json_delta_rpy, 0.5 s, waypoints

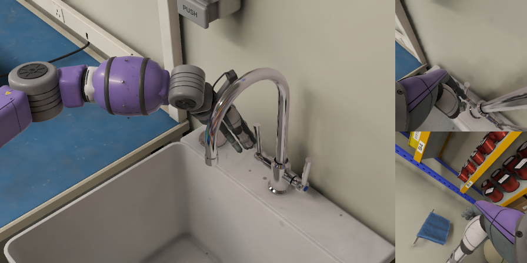R 521 30 1109, 62 78 -10, 75 -62 -21, 96, tips 15 -12 123, 21 106 124, 4 106 125, -13 107 122. L 514 639 974, 63 -15 -76, 26 -88 39, 4, tips 15 -38 121, 22 -58 127, 4 -56 126, -13 -54 123. Camera 722 -377 1923, -23 72 -66, 96 26 -5

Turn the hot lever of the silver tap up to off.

{"right": {"position": {"x": -0.9, "y": -0.6, "z": 0.4}}, "left": {"position": {"x": -73.1, "y": -34.6, "z": 27.4}, "rotation": {"roll": 4.6, "pitch": 1.7, "yaw": 0.8}, "grip": 1.00, "thumb": {"thumb_x": 0.4, "thumb_y": 50.9, "thumb_z": 0.6}, "index": {"index_x": -0.5, "index_y": -48.8, "index_z": -3.5}, "middle": {"middle_x": -0.2, "middle_y": -50.5, "middle_z": -0.7}, "ring": {"ring_x": 0.2, "ring_y": -53.5, "ring_z": -1.0}}}
